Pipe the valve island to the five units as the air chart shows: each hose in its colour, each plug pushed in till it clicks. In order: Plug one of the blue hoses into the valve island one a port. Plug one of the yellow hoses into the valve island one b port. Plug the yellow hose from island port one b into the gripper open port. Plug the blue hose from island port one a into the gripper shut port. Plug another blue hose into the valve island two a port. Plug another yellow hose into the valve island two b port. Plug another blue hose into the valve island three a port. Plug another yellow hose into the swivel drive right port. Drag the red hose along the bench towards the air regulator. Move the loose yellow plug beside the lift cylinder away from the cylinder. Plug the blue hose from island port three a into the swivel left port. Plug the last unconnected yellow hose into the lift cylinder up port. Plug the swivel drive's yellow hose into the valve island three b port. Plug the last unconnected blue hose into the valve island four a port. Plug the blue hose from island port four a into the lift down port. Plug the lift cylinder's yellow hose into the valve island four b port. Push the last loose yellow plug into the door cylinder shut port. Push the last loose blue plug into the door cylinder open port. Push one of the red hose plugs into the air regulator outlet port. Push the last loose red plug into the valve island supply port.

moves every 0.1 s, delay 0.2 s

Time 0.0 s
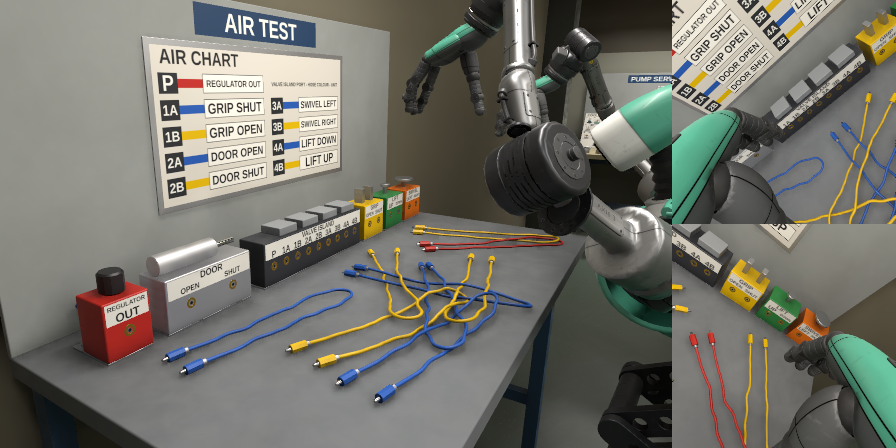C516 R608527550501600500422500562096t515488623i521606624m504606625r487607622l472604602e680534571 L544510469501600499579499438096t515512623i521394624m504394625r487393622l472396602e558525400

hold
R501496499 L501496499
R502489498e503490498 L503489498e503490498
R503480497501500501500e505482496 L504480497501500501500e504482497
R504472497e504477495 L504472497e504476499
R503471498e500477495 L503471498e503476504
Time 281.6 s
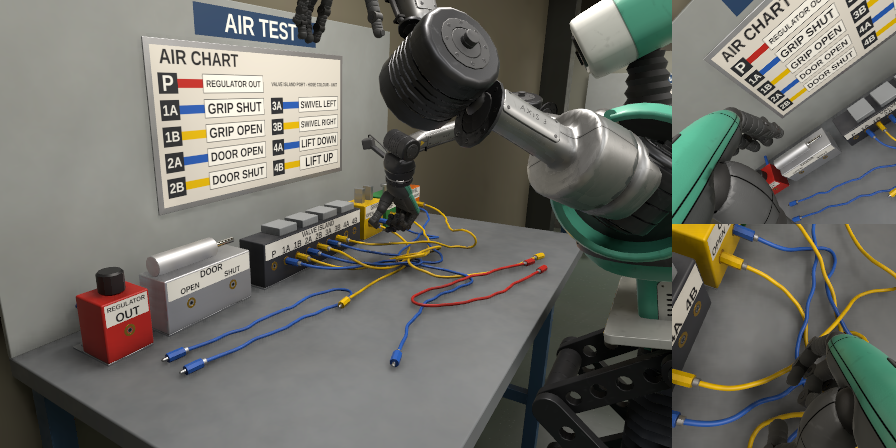C516 R523583526457590493562535571020t517522606i517571608m506543574r490540566l479539560e603516545 L499481450501600499583499445096t515512623i521394624m504394625r487393622l472396602e522496382

R511503491515494494500
R511503492513494496500
R509503494511495497500
R506502496508496498500
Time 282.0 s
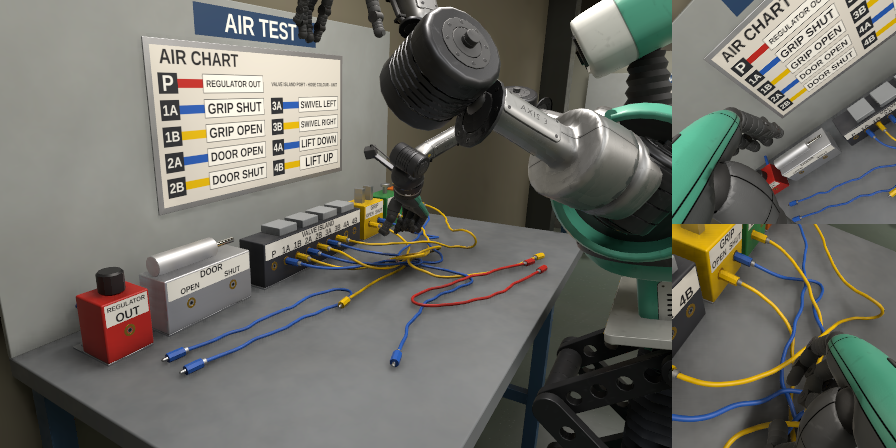C516 R528584523466593511556511582020t517522606i517571608m506543574r490540566l479539560e598513539 L499481449501600499583499445096t515512623i521394624m504394625r487393622l472396602e522496382

hold
hold
hold
B500503500
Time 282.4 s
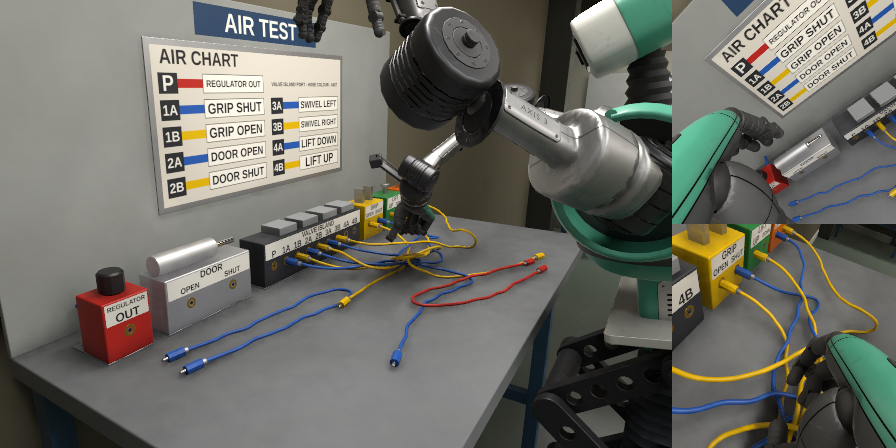C516 R531585521467593519551500586020t517522606i517571608m506543574r490540566l479539560e595512537 L499481449501600499583499445096t515512623i521394624m504394625r487393622l472396602e522496382

B500511500
B499523500
B499535500
B499544500
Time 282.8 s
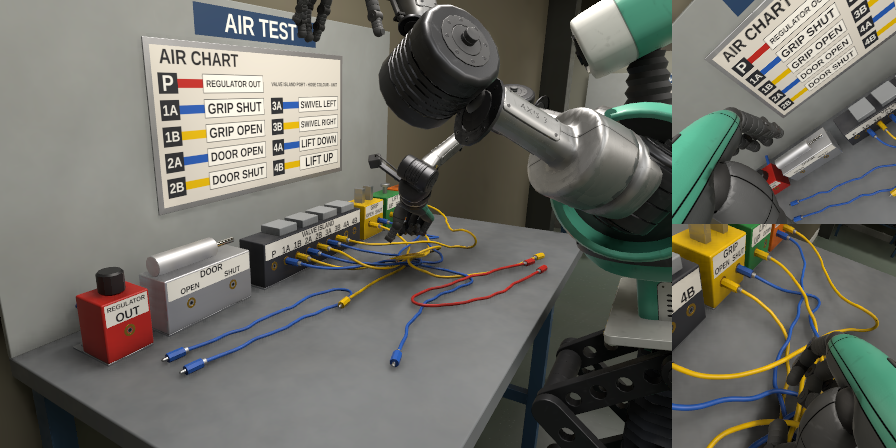C516 R530585520467593519552501586020t517522606i517571608m506543574r490540566l479539560e594512535 L498481448501600499583499445096t515512623i521394624m504394625r487393622l472396602e521496381

B499551500
B499554500
B499555500
B499551500
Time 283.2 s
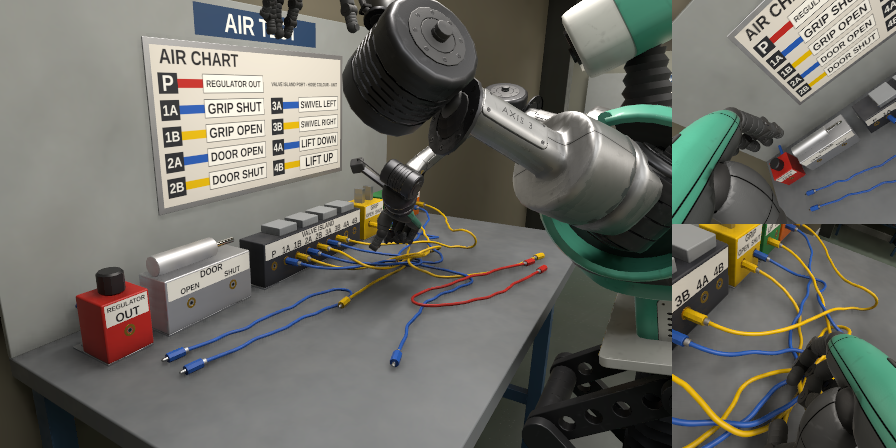C516 R519585503468593519552500586020t517522606i517571608m506543574r490540566l479539560e585512521 L487481431501600499583499445096t515512623i521394624m504394625r487393622l472396602e512496366

B499545500
B499536500
R502500502500500500500 B499525500
B500513500
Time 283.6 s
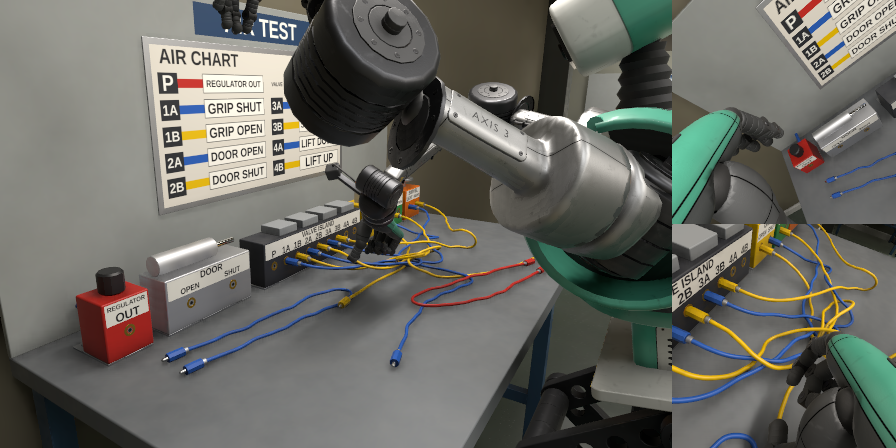C516 R508585486468593519552500586020t517522606i517571608m506543574r490540566l479539560e574512503 L476481413501600500583499445096t515512623i521394624m504394625r487393622l472396602e501496349

hold
hold
hold
hold
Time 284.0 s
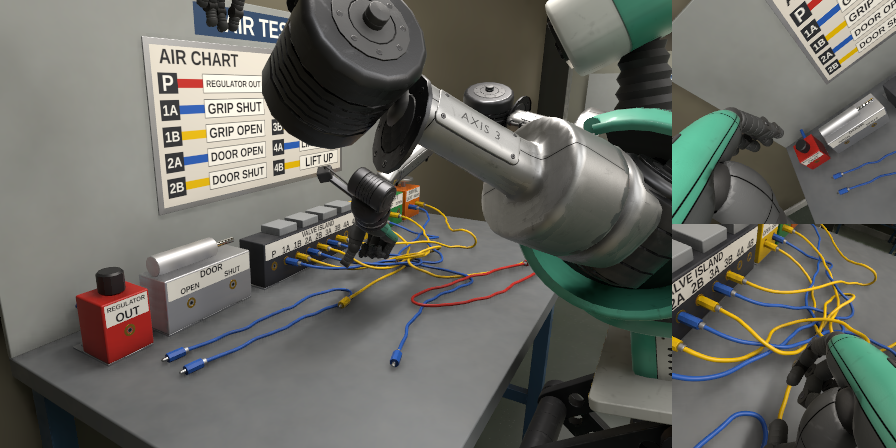C516 R506585482468593520552500586020t517522606i517571608m506543574r490540566l479539560e570512497 L474481410501600500583499445096t515512623i521394624m504394625r487393622l472396602e497496343

hold
hold
hold
hold
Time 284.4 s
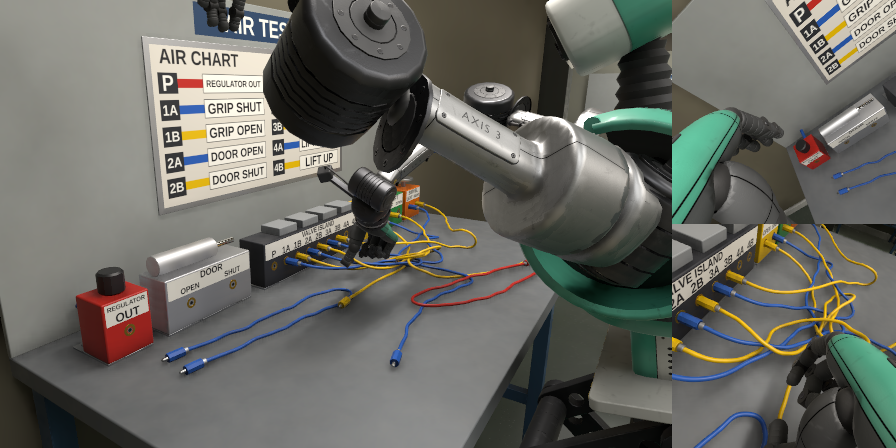C516 R506585482468593519552500586020t517522606i517571608m506543574r490540566l479539560e570512498 L474481410501600499583499445096t515512623i521394624m504394625r487393622l472396602e497496343

hold
hold
R497507501497500495500t501504500i501495500
R494516504494500490500
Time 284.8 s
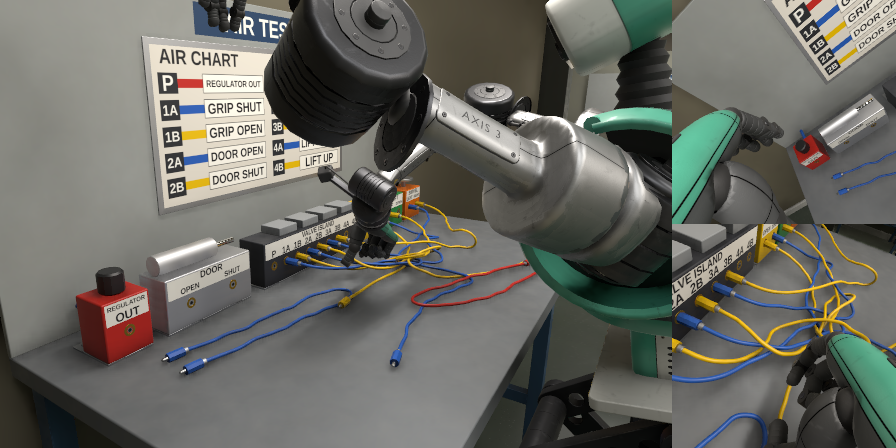C516 R506585482468593519552500586020t517522606i517571608m506543574r490540566l479539560e570512498 L474481410501600499583499445096t515512623i521394624m504394625r487393622l472396602e497496343

R491523505491500486500i501495500
R490526506490500484500t500503500i500495500
R491527505491500485500i500496500
R493527504493499488500t500502500
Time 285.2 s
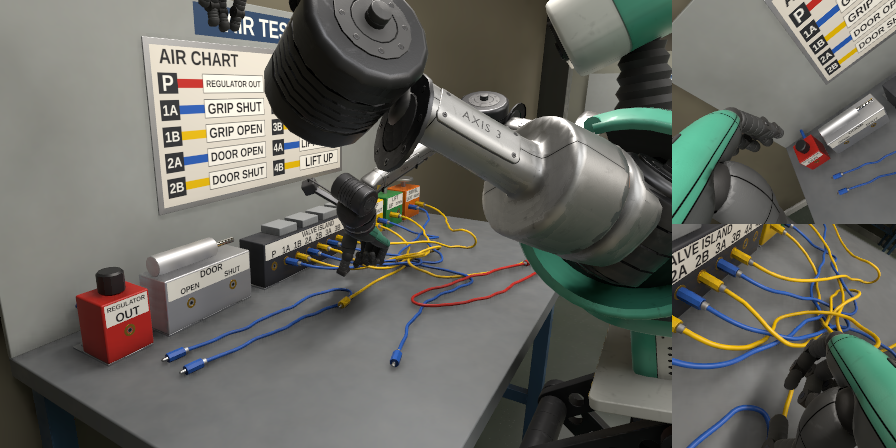C516 R504591483479597512552500586014t517525606i518566608m506543574r490540566l479539560e568516496 L474481410501600499583499445096t515512623i521394624m504394625r487393622l472396602e497496343

R496523502496499493500t500503500
R499517501498500497500t500501500
R500509500t500502499i500496499m500500499r500500499l500500499
Rt500501500i500499500m500501500r499500500l501500500
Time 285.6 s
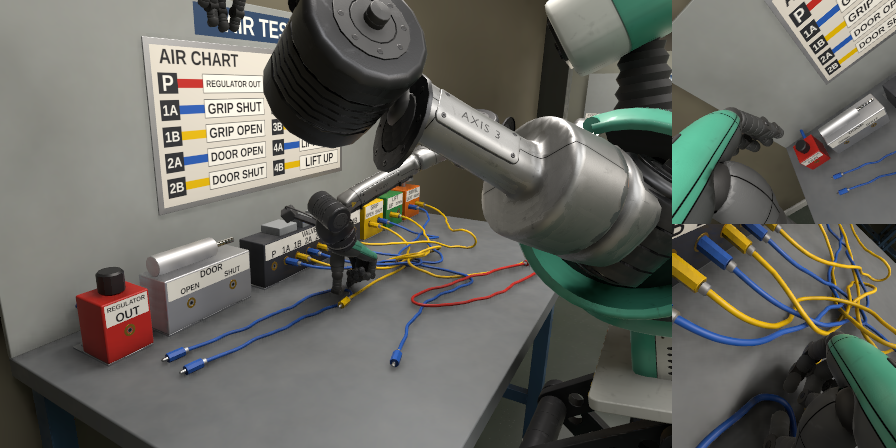C516 R502603484498600502551500586009t517529607i518563608m506543574r490540566l479539560e563525492 L474481410501600499583499445096t515512623i521394624m504394625r487393622l472396602e497496343

Rt500503499i500497499
Rt501507498i501495498m500500497r500500498l500500498
Rt501510496i501491496r500500497l500500497
R500501500500500501500t501510496i501491497m500500497
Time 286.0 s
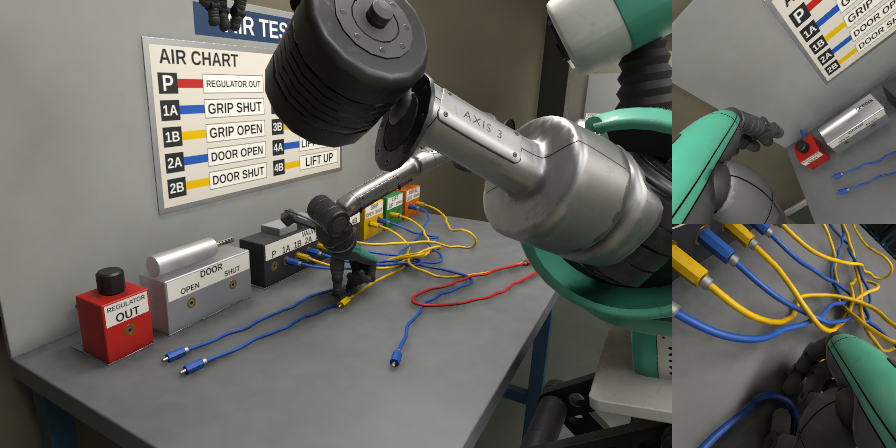C516 R502604485498600502552500586006t517531606i518561606m507544574r490540566l479539560e563526491 L474481410501600499583499445096t515512623i521394624m504394625r487393622l472396602e497496343

Rt501507497i501493498m500500497r500500497l501501497
R500499500501500501500t501506498m500500497r500500497
R500500500501500501500t500507497i501493498m500500497l501501498
Rt501508496i502492497m500500497r500501497l500500498
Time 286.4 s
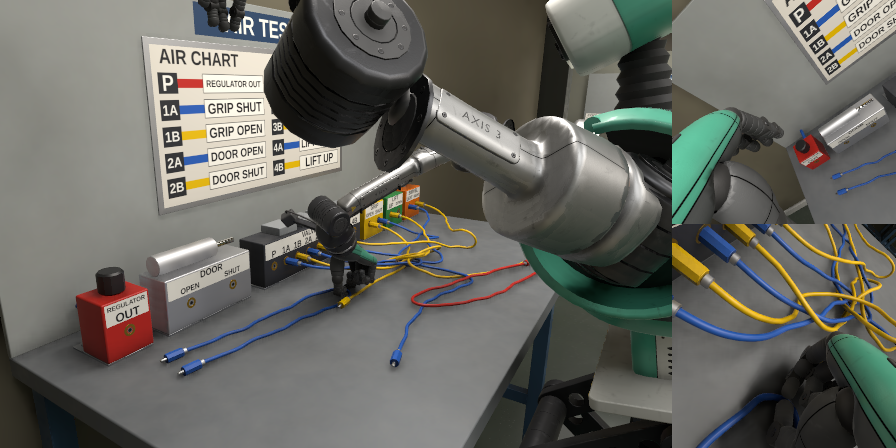C516 R502604485497600502552500586000t518538604i519555605m507543569r490540562l479540556e563526491 L474481410501600499583499445096t515512623i521394624m504394625r487393622l472396602e497496343

R500500500500500501500t501509496m500500497l500500498
Ri501491496m500500497r500501497l500500498
R500501500500500501500l500501498
Rt500510495i500490495m500501498r500501498
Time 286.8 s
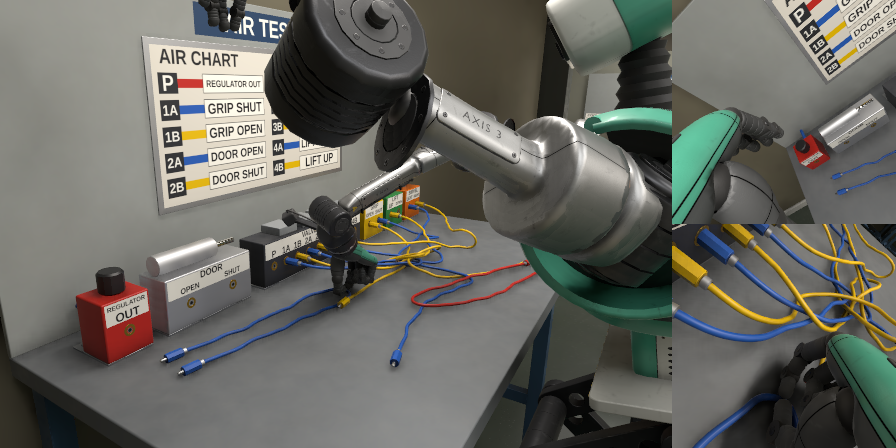C516 R502604484496600503552500586000t519538605i521554606m507543566r490541559l479540553e563526491 L474481410501600499583499445096t515512623i521394624m504394625r487393622l472396602e497496343

R501500500l500501499
R502496501m500501499r500501499
R503490502500501500500t501511494r500501499
R505481503i502490495
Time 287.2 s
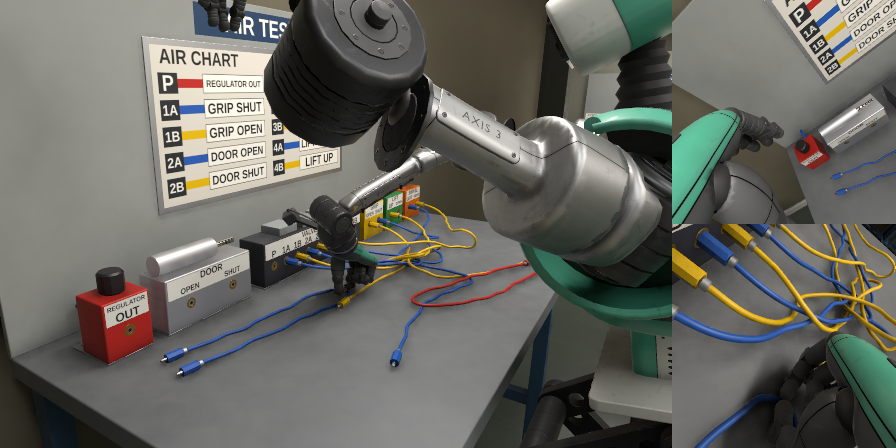C516 R502604485495600503552500586000t518538606i519554607m507544563r490542556l478542551e563525492 L474481410501600499583499445096t515512623i521394624m504394625r487393622l472396602e497496343

R507475504500501500500
R510471507501503500500i502490494
R514472509501504501500t501512493i502490494
R521478514501505501500e517477514
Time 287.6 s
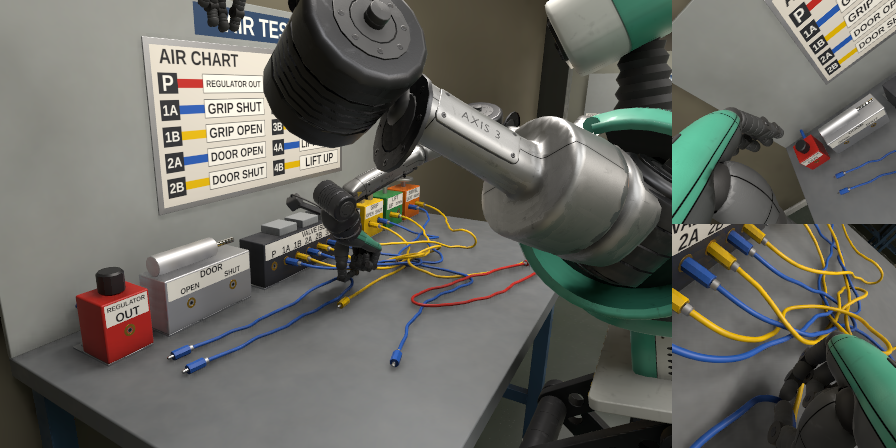C516 R504596486495600503553500585000t518538606i519553607m507545563r490543556l478542551e565521494 L474481410501600499583499445096t515512623i521394624m504394625r487393622l472396602e497496343

R526486518501507501500e520477515
R529492520501509502500
R529495520501509502500
R530497520502508501500
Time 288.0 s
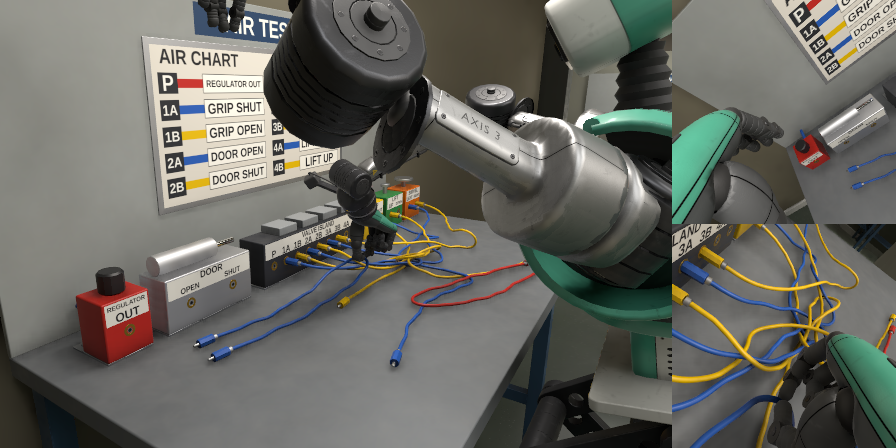C516 R513588492493600505560500580000t518538606i520553607m507545563r490543556l478542551e572513500 L474481410501600499583499445096t515512623i521394624m504394625r487393622l472396602e497497343

R530498520502508501500
R529501520502509501500
R528504519501508501500
R522506516501506501500
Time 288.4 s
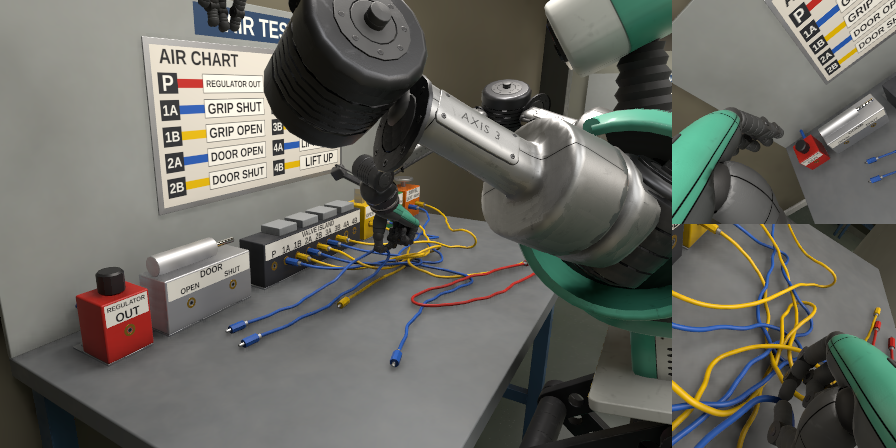C516 R525587500491599509569500572000t518538606i520553607m507545563r490543556l478542551e582510508 L474481410501600499583499445096t515512623i521394624m504394625r487393622l472396602e497497343

R516505512501505501500
R509503506
hold
hold
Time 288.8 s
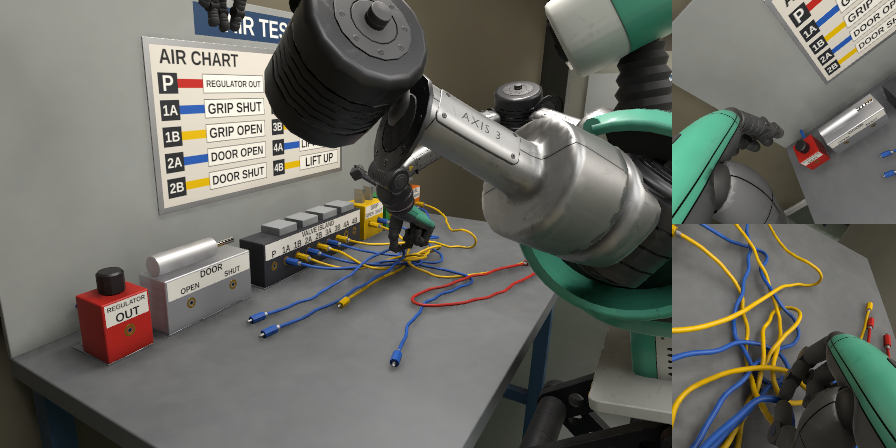C516 R534589507490599511575500566000t518538606i520553607m507545563r490543556l478542551e591511513 L474481410501600499583499445096t515512623i521394624m504394625r487393622l472396602e497497343

hold
R500500500501500500500t501512494
R500500500501500501500t500504500i500498500m500500502r500499502l501499501
R500500500501500501500t498486508i497516508m500498507r500498506l501497503
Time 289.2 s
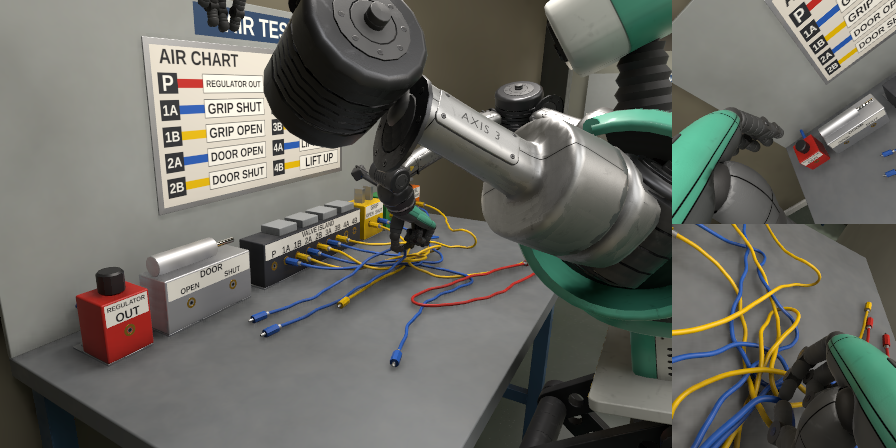C516 R534589507490599511575500566000t518538606i520553607m507545563r490543556l478542551e591511513 L474481410501600499583499445096t515512623i521394624m504394625r487393622l472396602e497497343

Rt496475510i496529510m500499507l501498507
Rt495472509i496530508m500500506
R500499500501500501500t498482503i498517502m499500506r500500502l500500504
Ri499506500r500500502
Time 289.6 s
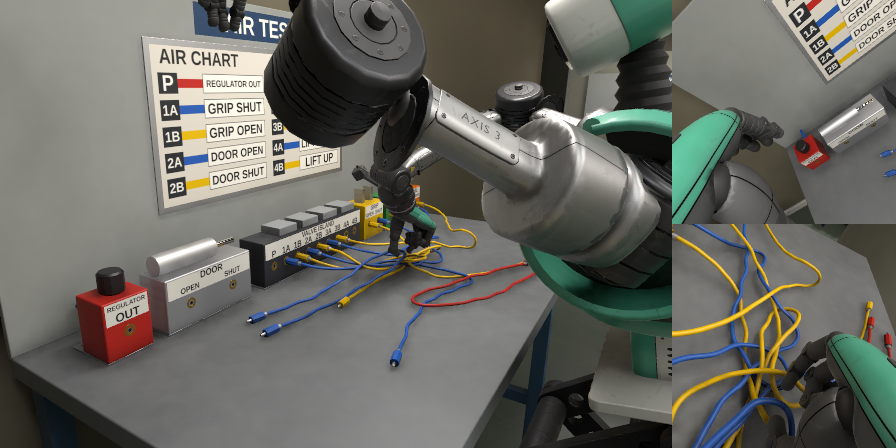C516 R534589507489599512575500566023t515521616i516574617m507543569r490541561l479539556e591511513 L474481410501600499583499445096t515512623i521394624m504394625r487393622l472396602e497497343

Rt501497500r500500502l500500502
R500493499500499499500r500500502l500500501
R498486497499498499500t501499500r500500502
R491486492499493499500r500500502
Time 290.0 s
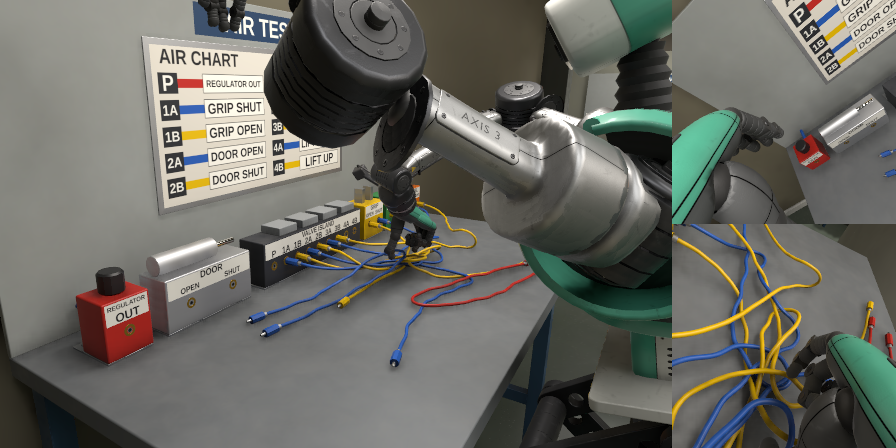C516 R534589507488598513575500566040t514509617i515585618m506543574r490541564l479539559e591511513 L474481410501600499583499445096t515512623i521394624m504394625r487393622l472396602e497497343

R485492487500488500500e491492493
R479497483501484501500
R477499481501482502500
R477501481501481502500
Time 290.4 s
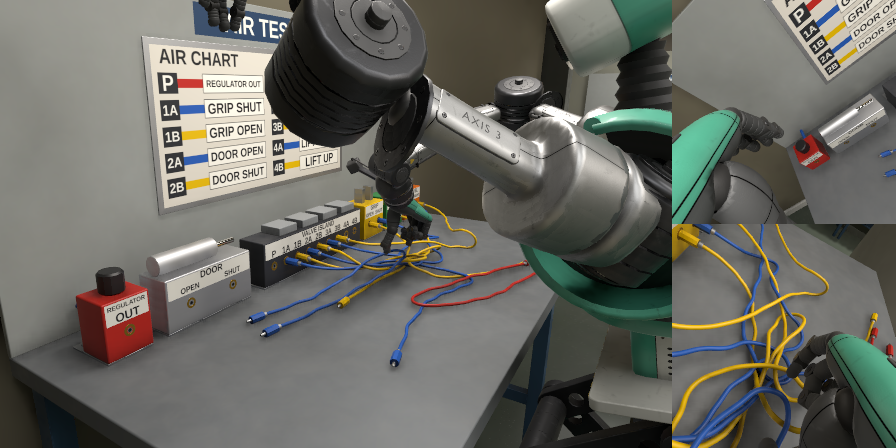C516 R529584503488599511566500575041t515508617i515585618m506543575r490541566l479539560e590509512 L474481410501600499583499445096t515512623i521394624m504394625r487393622l472396602e497497343

R476501481501481502500
R476501481501481502500
R476500481501481503500
R476500481501481503500
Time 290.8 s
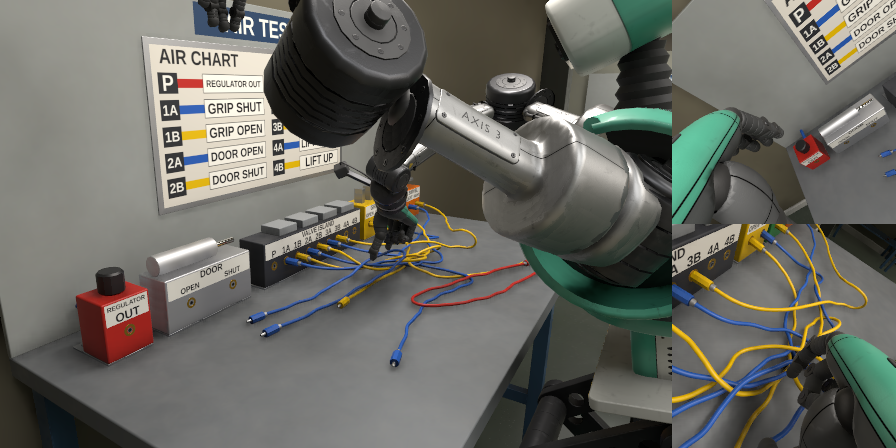C516 R519585495483598509544500590041t515508617i515585618m506543575r490541566l479539560e584508508 L474481410501600499583499445096t515512623i521394624m504394625r487393622l472396602e497496343

R476500481501481503500
R477501481501481503500
R477501481500481503500
R477501481500481503500
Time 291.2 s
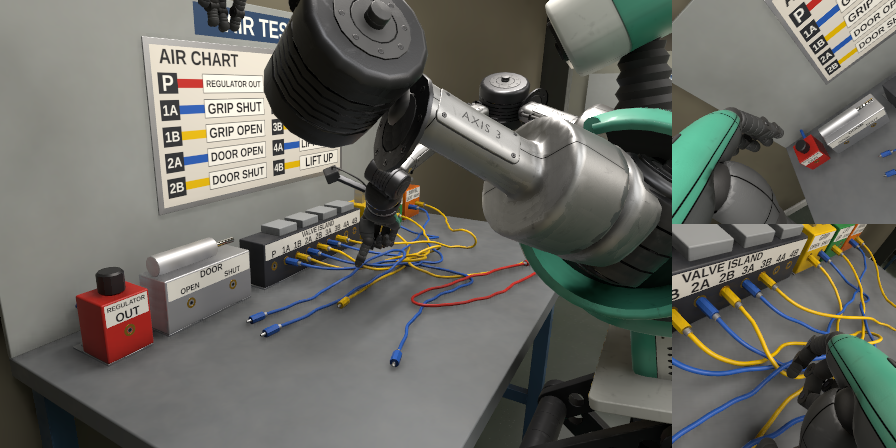C516 R509585487478597504518500598041t515508617i515585618m506543575r490541566l479539560e580507505 L474481410501600499583499445096t515512623i521394624m504394625r487393622l472396602e497496343

R476500482500481503500
R476500482500481503500
R476500481500481503500e494499494
R476501481499481502500
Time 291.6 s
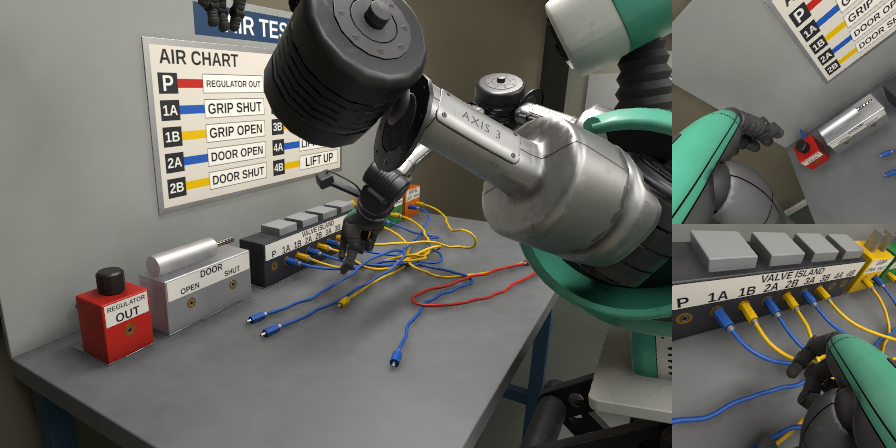C516 R498585479474597498491500600041t515508617i515585618m506543575r490541566l479539560e577508502 L474481410501600499583499445096t515512623i521394624m504394625r487393622l472396602e497496343

R476500482499481502500
R476501482499481503500
R476500482499481503500
R475501481499481503500
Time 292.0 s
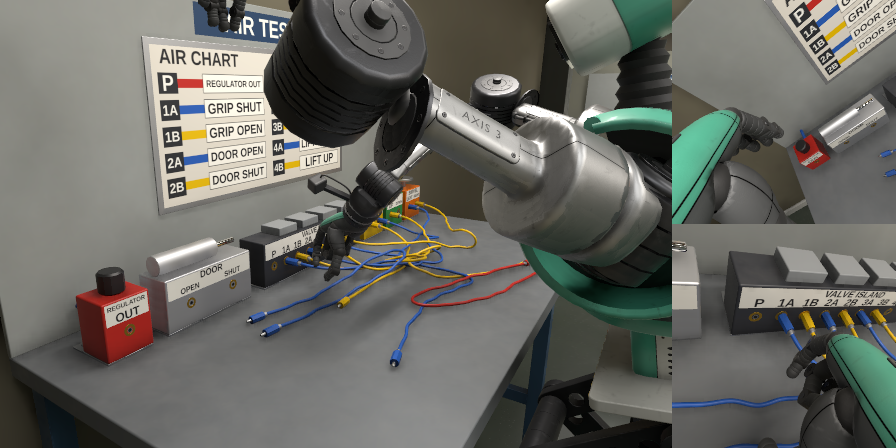C516 R488586471473596490464500593041t515508617i515585618m506543575r490541566l479539560e574508500 L474481410501600499583499445096t515512623i521394624m504394625r487393622l472396602e497496343

R473503480498481503500
R471508478498485502500
R470513477499490501500
R475514480499495501500
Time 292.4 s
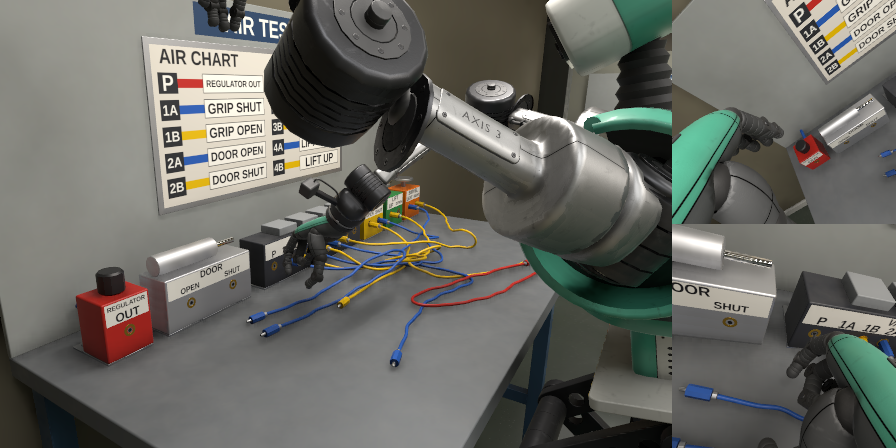C516 R479587464474595482443500582041t515508617i515585618m506543575r490541566l479539560e571511498 L474481410501600499583499445096t515512623i521394624m504394625r487393622l472396602e497496343

R482512486
R491506493500500501500
hold
hold
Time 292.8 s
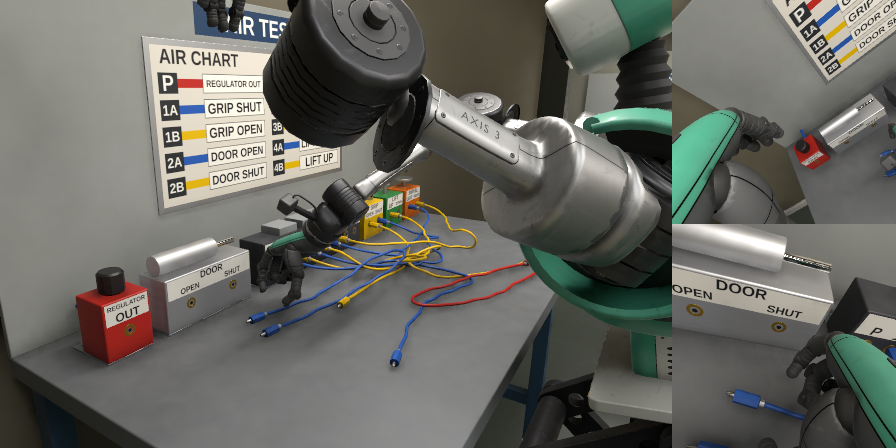C516 R468592455475594478435500576041t515508617i515585618m506543575r490541566l479539560e564517491 L474481410501600499583499445096t515512623i521394624m504394625r487393622l472396602e497496343

hold
R497505499t500502497i500497496
R494509497499500501500t501509490i501492490
R491512495499499501500t501512490i502489491
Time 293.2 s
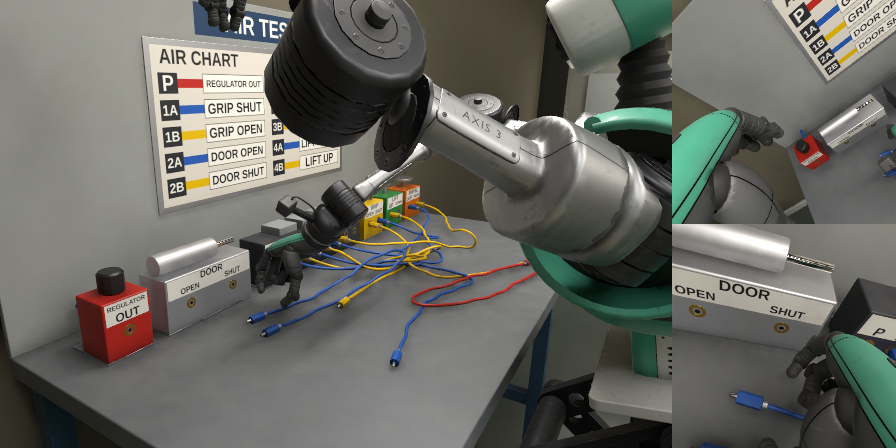C516 R468592455474594479435500576041t515508617i515585618m506543575r490541566l479539560e563517491 L474481410501600499583499445096t515512623i521394624m504394625r487393622l472396602e497496343

R490512495499499501500t501511493i502490494
R491512495t501508498i501491499
R493511495t500503500
R496510498500500501500t500501500i500496500
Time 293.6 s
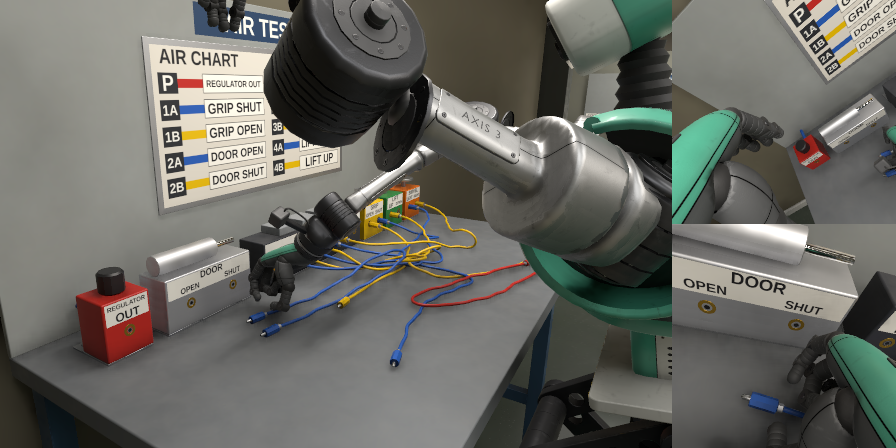C516 R464598454474594477435500576022t516521607i517572608m506543575r490541566l479539560e561521488 L474481410501600499583499445096t515512623i521394624m504394625r487393622l472396602e497496343

R499510499
R500509500t500502500
R500508500t501504500i500499500
Rt500501499i500497499
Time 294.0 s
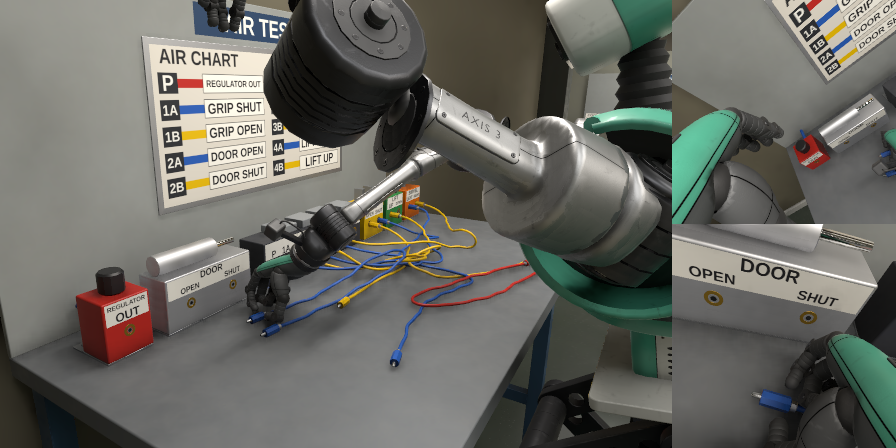C516 R462601453473594477434500576017t516523607i517568608m506543574r490541566l479539560e559524486 L474481410501600499583499445096t515512623i521394624m504394625r487393622l472396602e497496343

Rt501507497i502491496m501500498r500500498l500500498
R500500500t501512495i503486493m501500497r500500497l501500497
Rt501512496i502489495m500500497
Rt500495502i499504503m500501502r500500502l500500502
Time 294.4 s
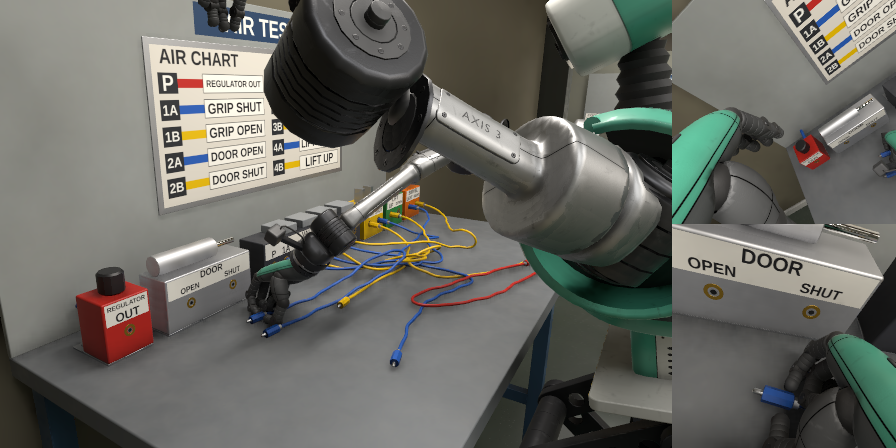C516 R462604453473594477434500576009t517529605i518562606m506543573r490541565l478539558e559526486 L474481410501600499583499445096t515512623i521394624m504394625r487393622l472396602e497496343

Rt500501500i500497501m500501501r500500502l500500502
R500500500499500501500t501510496i502489496m500501499r500500499l500501499
Rt502522489i504480488m500500497l501500497
Rt503521489i504482488m500500497r500500497l501500497
